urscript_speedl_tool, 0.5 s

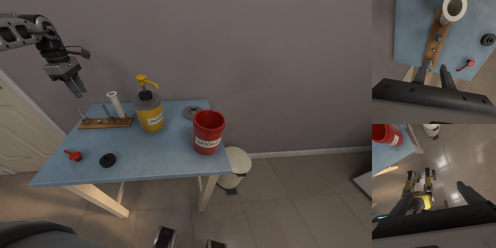R 254 69 59, 0 100 0, 99 0 -14, 110. L -433 260 457, 0 100 0, 15 0 -99, 32. Base. Camera 444, 0 70 72, 100 0 0

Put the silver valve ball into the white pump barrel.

speedl(in_tool([0.000, 0.000, 0.000, 0.00, 0.00, 0.00]), a=5) # right
rq_move(0) # right
speedl(in_tool([-0.002, -0.003, 0.208, 0.00, 0.00, 0.00]), a=5) # left
rq_move(182) # left
set_base([0.000, 0.000, 0.000])
